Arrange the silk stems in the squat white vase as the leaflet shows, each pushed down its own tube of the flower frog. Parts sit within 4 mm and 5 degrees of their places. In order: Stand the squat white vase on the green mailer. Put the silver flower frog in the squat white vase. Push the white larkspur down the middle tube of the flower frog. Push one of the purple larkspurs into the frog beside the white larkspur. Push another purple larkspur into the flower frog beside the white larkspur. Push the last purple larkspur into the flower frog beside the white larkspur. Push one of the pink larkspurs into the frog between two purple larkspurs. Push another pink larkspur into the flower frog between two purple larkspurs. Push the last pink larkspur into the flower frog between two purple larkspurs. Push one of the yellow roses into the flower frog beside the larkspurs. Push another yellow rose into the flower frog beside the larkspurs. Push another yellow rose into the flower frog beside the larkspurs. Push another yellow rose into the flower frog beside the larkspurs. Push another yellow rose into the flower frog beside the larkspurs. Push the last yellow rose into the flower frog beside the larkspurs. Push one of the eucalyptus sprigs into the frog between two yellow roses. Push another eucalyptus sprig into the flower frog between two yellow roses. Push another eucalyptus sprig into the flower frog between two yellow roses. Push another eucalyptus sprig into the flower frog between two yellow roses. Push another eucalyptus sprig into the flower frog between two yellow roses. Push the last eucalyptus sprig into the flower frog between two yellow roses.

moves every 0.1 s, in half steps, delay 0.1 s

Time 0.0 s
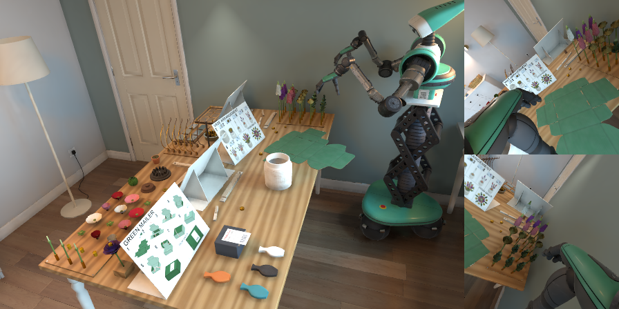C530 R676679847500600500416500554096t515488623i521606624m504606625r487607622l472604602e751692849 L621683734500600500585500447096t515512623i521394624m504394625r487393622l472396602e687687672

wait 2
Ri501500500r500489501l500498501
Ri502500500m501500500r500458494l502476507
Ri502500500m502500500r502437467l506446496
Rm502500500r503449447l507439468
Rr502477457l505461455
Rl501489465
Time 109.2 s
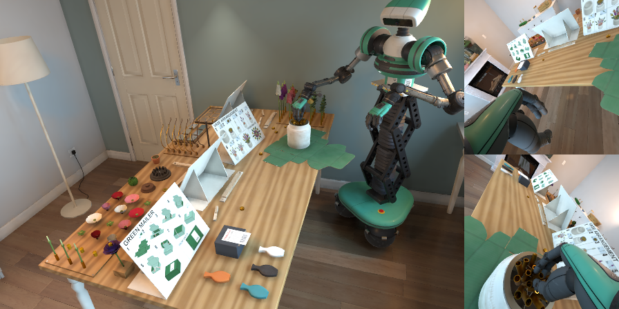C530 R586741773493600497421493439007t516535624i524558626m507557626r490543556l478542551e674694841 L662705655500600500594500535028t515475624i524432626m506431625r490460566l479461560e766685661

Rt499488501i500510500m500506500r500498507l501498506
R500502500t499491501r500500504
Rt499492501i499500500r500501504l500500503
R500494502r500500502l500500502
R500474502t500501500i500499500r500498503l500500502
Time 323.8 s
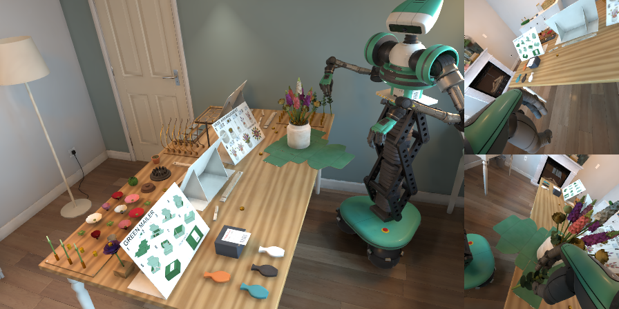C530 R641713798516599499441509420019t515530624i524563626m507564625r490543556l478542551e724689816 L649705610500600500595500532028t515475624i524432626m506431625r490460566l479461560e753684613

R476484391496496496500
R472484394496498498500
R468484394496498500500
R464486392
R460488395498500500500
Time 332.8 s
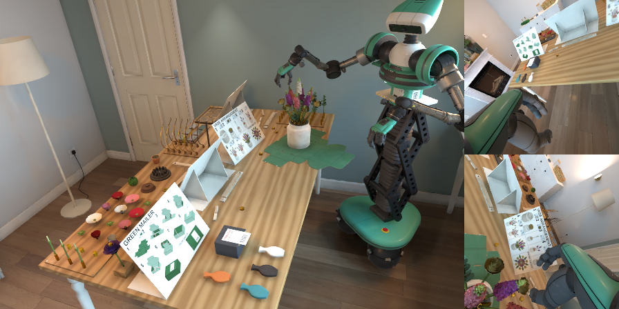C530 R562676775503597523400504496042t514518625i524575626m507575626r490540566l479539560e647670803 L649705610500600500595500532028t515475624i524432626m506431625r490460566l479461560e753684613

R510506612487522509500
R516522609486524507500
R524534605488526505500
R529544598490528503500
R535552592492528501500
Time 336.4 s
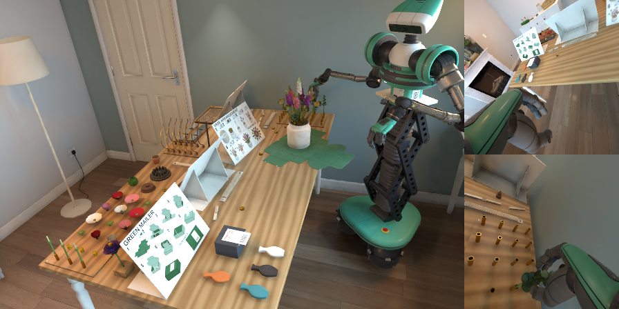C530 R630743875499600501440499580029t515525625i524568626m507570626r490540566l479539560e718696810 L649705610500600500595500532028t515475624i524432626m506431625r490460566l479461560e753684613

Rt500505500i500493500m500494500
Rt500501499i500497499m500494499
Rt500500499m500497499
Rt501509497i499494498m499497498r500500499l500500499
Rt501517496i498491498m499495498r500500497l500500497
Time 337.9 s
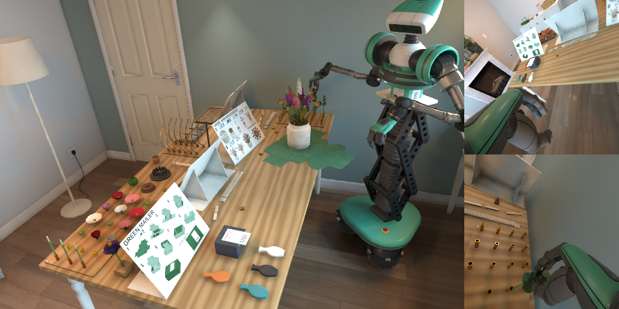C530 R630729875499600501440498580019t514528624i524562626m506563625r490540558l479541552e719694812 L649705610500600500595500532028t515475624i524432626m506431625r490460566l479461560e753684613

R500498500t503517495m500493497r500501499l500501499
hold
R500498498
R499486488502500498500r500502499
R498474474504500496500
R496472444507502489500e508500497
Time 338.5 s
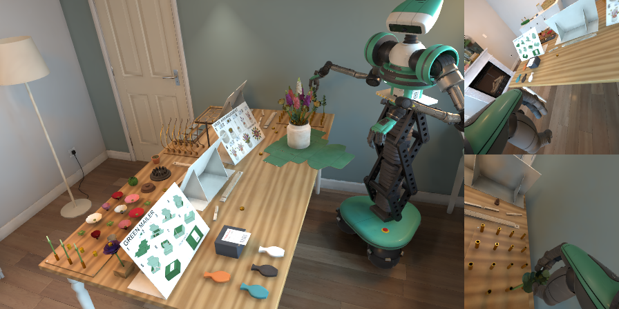C530 R630727874500600502440498580019t515528624i524562626m506563625r490542556l478542551e719694812 L649705610500600500595500532028t515475624i524432626m506431625r490460566l479461560e753684613

R494478416509504485500i498489496e508504493
R494488398511502483500t503518495i498488496e505508488
R496496392513502481500t503520494m500492497e503510486
R500504390513502483500e499508486
R502508390511500485500e499510486
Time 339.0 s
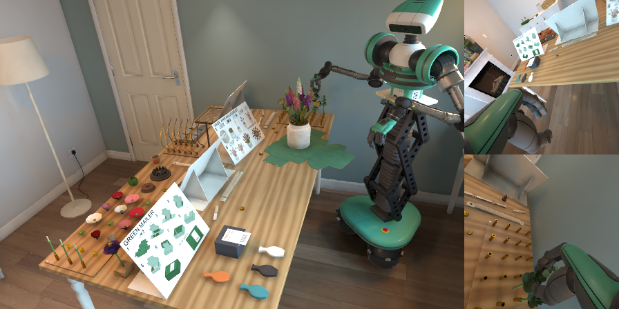C530 R630723849513598513441497581019t515528624i524562626m506563625r490543556l478542551e721696809 L649705610500600500595500532028t515475624i524432626m506431625r490460566l479461560e753684613

R506512389511498487500e501510484
R510516391511496491500e501508484
R514518391512494493500e507508481
R518522392510492495500e511508481
R522522394510490501500e517504483
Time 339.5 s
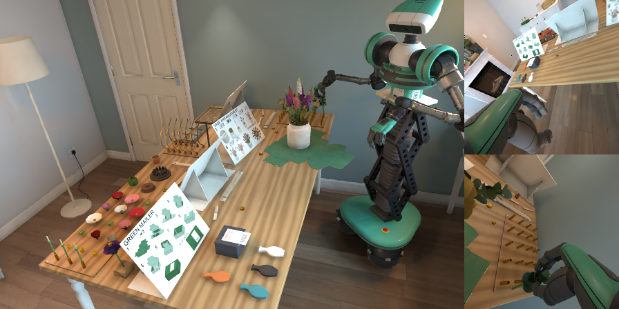C530 R633726822520595523439494579019t514528624i524562626m506563625r490543556l478542551e722697805 L649705610500600500595500532028t515475624i524432626m506431625r490460566l479461560e753684613

R524522394510488503500e521502484
R526520394508484505500e519500485
R522516394509482509500e515500487
R516510393509478513500e507504487
R510500393509476513500e508510471
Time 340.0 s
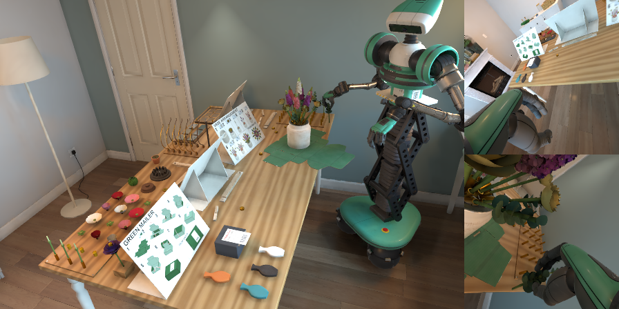C530 R640732794512593535430483569019t514528624i524562626m506563625r490543556l478542551e727698801 L649705610500600500595500532028t515475624i524432626m506431625r490460566l479461560e753684613

R496488396507476516500e503518456
R482474397507476516500e485520459
R471464404507476516500e465524466
R459454413507476514500
R452450421505478514500e436524473
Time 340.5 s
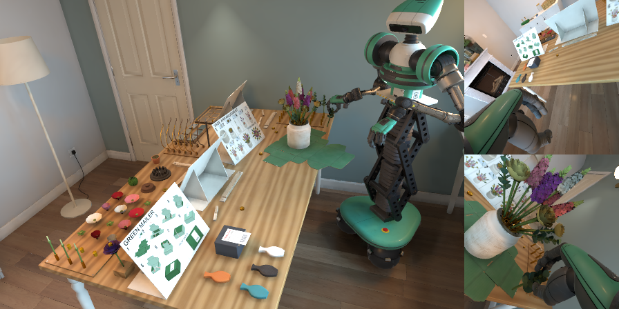C530 R637726763487589543420465548019t514528624i524562626m506563625r490543556l478542551e721704790 L649705609500600500595500532028t515475624i524432626m506431625r490460566l479461560e753684613

R448446426505480514500e430520473
R445442432507480514500e431516467
R443442436507480512500
R446450446507482512500
R451458456509484509500
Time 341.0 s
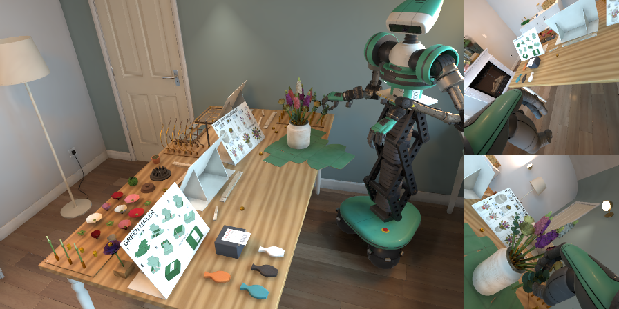C530 R622710744468584545417453530019t514528624i524562626m506563625r490543556l478542551e703708780 L649705610500600500595500532028t515475624i524432626m506431625r490460566l479461560e753684613

R460468469511484507500t504520494
R466478480511486507500
R477494494508490505500
R486508505504494504500
R491514509
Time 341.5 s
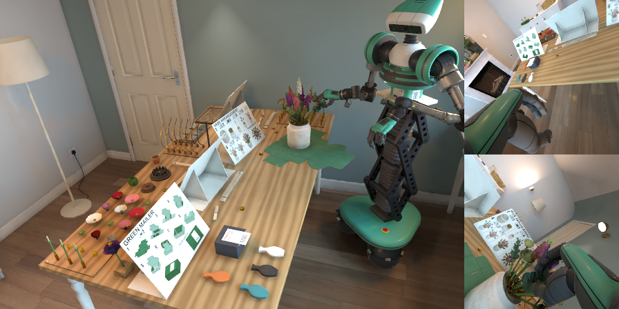C530 R612705738458577548418446516019t515528624i524562626m506563625r490543556l478542551e697708779 L649705610500600500595500532028t515475624i524432626m506431625r490460566l479461560e753684613

R493512509
hold
R500502502
hold
hold
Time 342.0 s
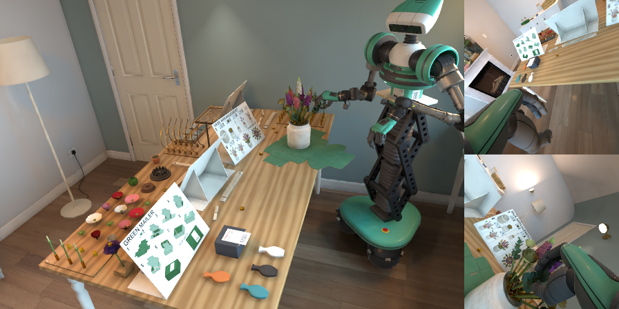C530 R611707740457577547418445515019t515528624i524562626m506563625r490543556l478542551e697708781 L649705610500600500595500532028t515475624i524432626m506431625r490460566l479461560e753684613

hold
R498504504
R496506506
R496508506
R498508506
R498506506
R496506504
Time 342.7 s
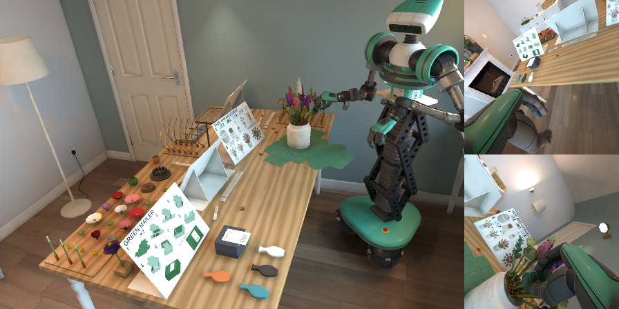C530 R610709741457577547418445515019t515528624i524562626m506563625r490543556l478542551e698708782 L649705610500600500595500532028t515475624i524432626m506431625r490460566l479461560e753684613

R496506504
R496506504
R496506504
R496506504
R496506506
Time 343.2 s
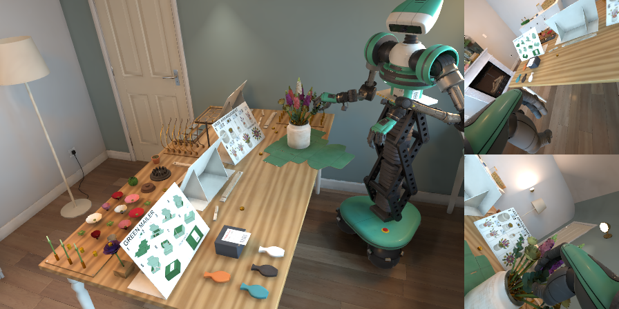C530 R609711742457577547418445516019t515528624i524562626m506563625r490543556l478542551e698708783 L649705610500600500595500532028t515475624i524432626m506431625r490460566l479461560e753684613

R496508506
R496508506
R496508506
R496508504
R496508504
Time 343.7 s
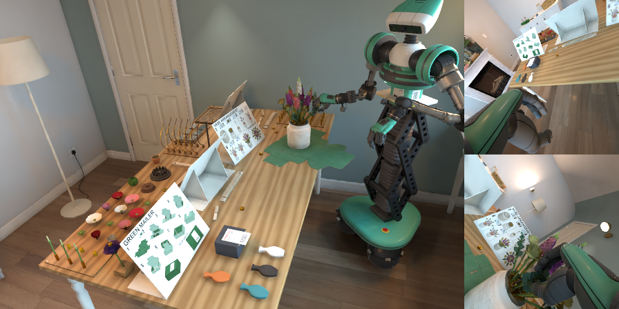C530 R608713744457577547418445515019t515528624i524562626m506563625r490543556l478542551e698707784 L649705610500600500595500532028t515475624i524432626m506431625r490460566l479461560e753684613

R496506504
R496506506
R496508506
R494508506
R494508506
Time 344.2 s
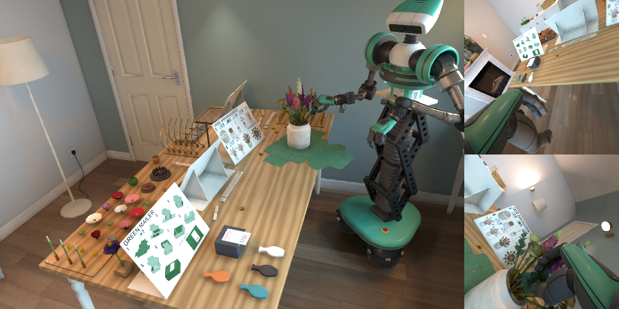C530 R607715745457577547418445515019t515528624i524562626m506563625r490543556l478542551e698707786 L649705610500600500595500532028t515475624i524432626m506431625r490460566l479461560e753684613

R496508504e495498508
R498504502
R500500500
hold
hold
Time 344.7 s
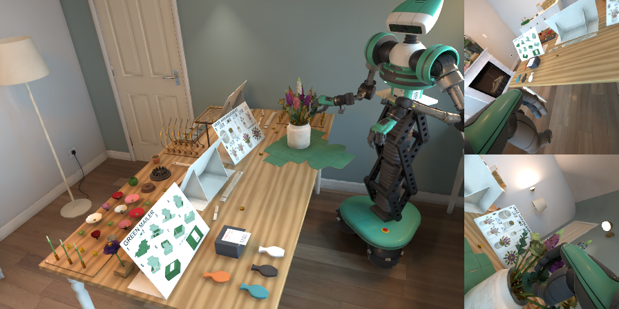C530 R607716746457577547418445515019t515528624i524562626m506563625r490543556l478542551e698707786 L649705609500600500595500532028t515475624i524432626m506431625r490460566l479461560e753684613

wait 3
Rt503514496i498491497m500495498
R498500502t501504499i499497499m500498499
Rt500499500i500501500m500501500
Rt500499500i500501500m500502500
R500502502t500499500i500502500m500502500
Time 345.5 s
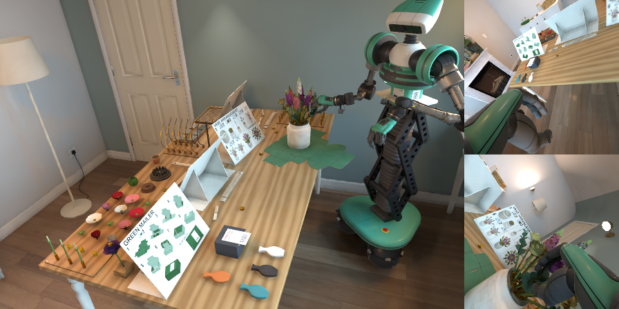C530 R607716746457577547418445515022t515527624i524563626m507564625r490543556l478542551e698707786 L649705610500600500595500532028t515475624i524432626m506431625r490460566l479461560e753684613

Rt500498500i500502500m500503500
Rt500494500i500508500m500506500r500499502l500499501
Rt500493500i500509500m500507500r500498504l501498503
Rt500496500i500506499r500499503l501497504
Rt501500500r500499506l501499505
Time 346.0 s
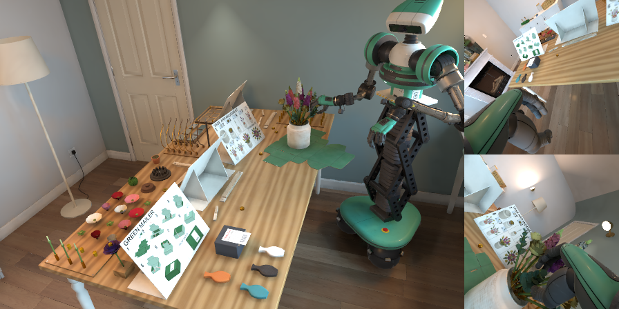C530 R607716746457577547418445515036t515520624i524572626m507571625r490541559l479540553e698707787 L649705610500600500595500532028t515475624i524432626m506431625r490460566l479461560e753684613

Rt500501500
R504492494r500499504l500500503
R511478485
R518464477r500500502l500500502
R522454472
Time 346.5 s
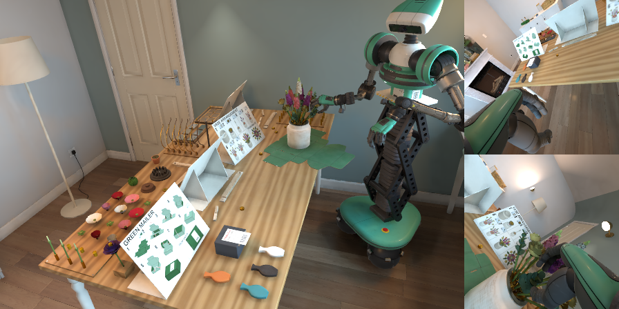C530 R608714745457577547418445516037t515521624i524572625m507572625r491540564l479539558e698707785 L649705610500600500595500532028t515475624i524432626m506431625r490460566l479461560e753684613

R522456478500504500500i499500500
R523466492496508500500
R528476520494516500500t500497500i500503500m500503500
R534480554494526500500
R538484579494532500500
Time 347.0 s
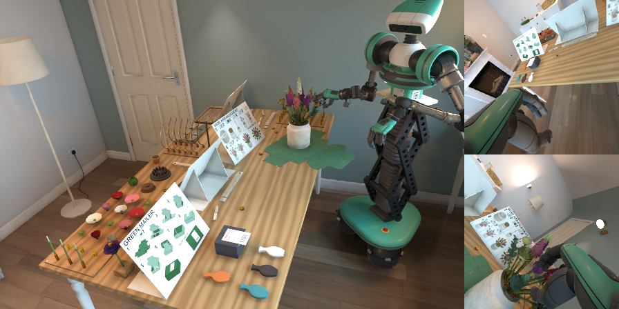C530 R614704742460578548419445522038t515521624i524573625m507573625r491541565l479539559e699708780 L649706609500600500595500532028t515475624i524432626m506431625r490460566l479461560e753684613

R537488594496532502500
R530492600498532502500
R522494605498532500500e536494523
R514494607496530498500e534494520
R504492608496528498500
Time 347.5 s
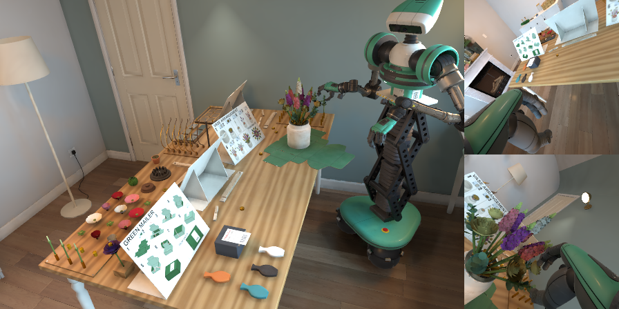C530 R623701770476581554431447549042t515518624i524575625m507575625r491541566l479539559e710707788 L649705610500600500595500532028t515475624i524432626m506431625r490460566l479461560e753684613

R492492607494526498500
R484494607490524497500
R478494608488522495500e485498509
R474496608486518495500e477500510
R474498608484516495500e473500508
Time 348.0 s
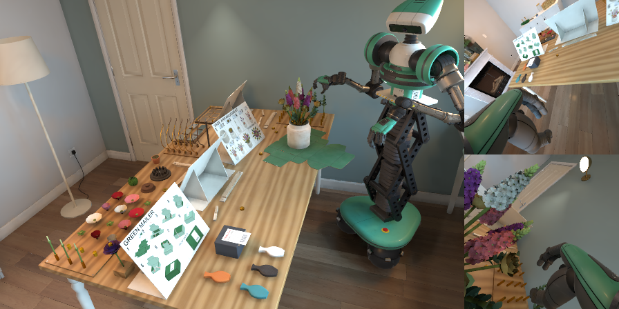C530 R621699796489585551441453566042t515518624i524575625m507575625r491541566l479539559e709706790 L649705610500600500595500532028t515475624i524432626m506431625r490460566l479461560e753684613

R476502608482516495500e470500506
R482504608482514497500e472498504
R488510609484512497500e476500498
R498514608484512499500e480500503
R508518608482510501500e489496513
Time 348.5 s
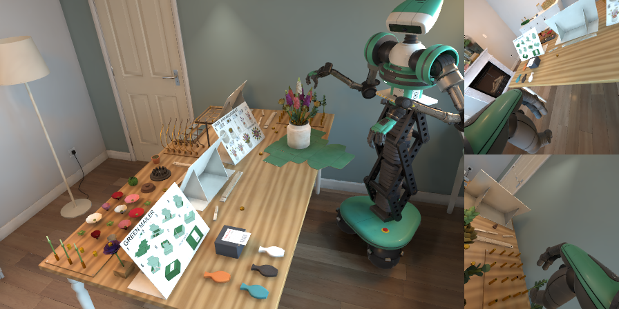C530 R615701828500594535451469581042t515518624i524575625m507575625r491541566l479539559e701706791 L649705610500600500595500532028t515475624i524432626m506431625r490460566l479461560e753684613

R516522607484508501500
R524524607484506501500
R530526604486506503500
R536530602486506505500
R539532597486506505500
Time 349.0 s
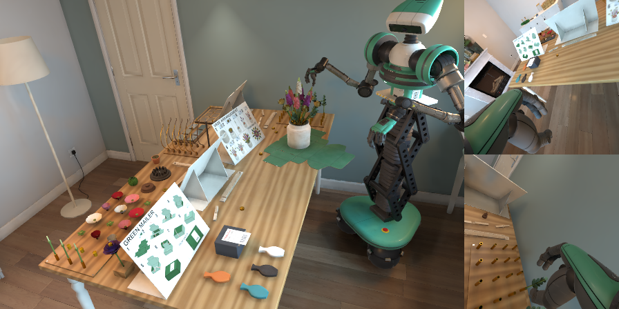C530 R619706853502598522456481588042t515518624i524575625m507575625r491541566l479539559e700705795 L649705610500600500595500532028t515475624i524432626m506431625r490460566l479461560e753684613

R541534595488506505500
R543540593488506505500
R545546591488506505500e508488529
R542548585488506503500
R540554573488508503500
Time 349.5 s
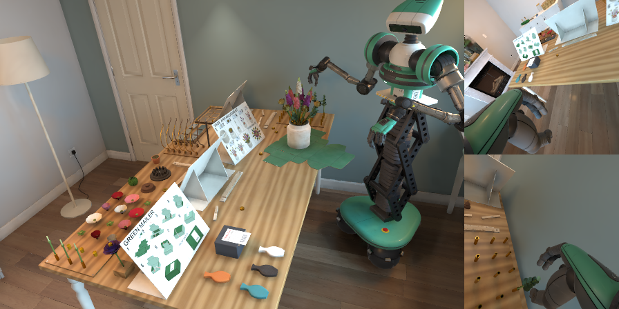C530 R630717878500600509462492592042t515518624i524575625m507575625r491541566l479539559e701702801 L649705610500600500595500532028t515475624i524432626m506431625r490460566l479461560e753684613

R530552554492508503500
R518544531496506500500
R507530514
hold
hold
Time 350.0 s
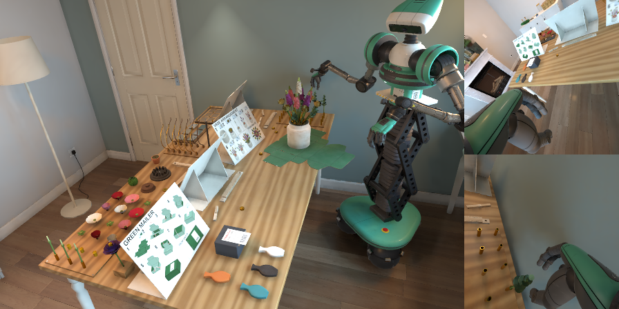C530 R636729891500600502467498594042t515518624i524575625m507575625r491541566l479539559e701700805 L649705610500600500595500532028t515475624i524432626m506431625r490460566l479461560e753684613

R500500500
hold
hold
R500514500498500500500
R500530500
R500544500
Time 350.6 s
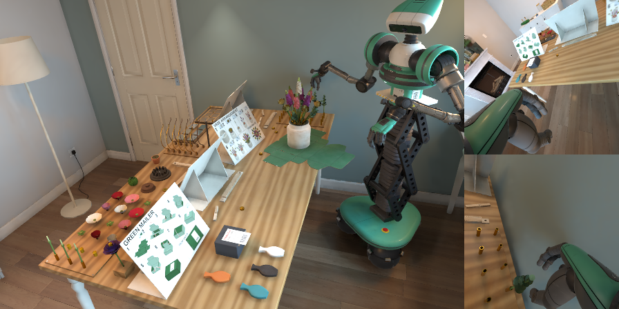C530 R636730891499600502467498594042t515518624i524575625m507575625r491541566l479539559e701701805 L649705610500600500595500532028t515475624i524432626m506431625r490460566l479461560e753684613

R500550500500500502500t500504500i500498500m500497500
R500544500t500506500i500496500m500495500
R500532500i500496500m500495500
R500518498500500500500t500505500i500496500m500495500
Rt500504500i500496500m500495500
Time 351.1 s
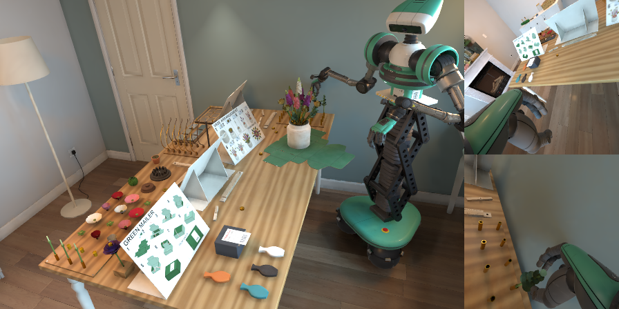C530 R636742891499600501467499594034t515523624i524572625m507571625r491541566l479539559e701702803 L649705610500600500595500532028t515475624i524432626m506431625r490460566l479461560e753684613

Rt500504500i500496500m500495500
Rt500504500i500496500m500495500
Rt500505500i500496500m500495500
Rt500505500i500496500m500495500
Rt500501500i499500500m500499500
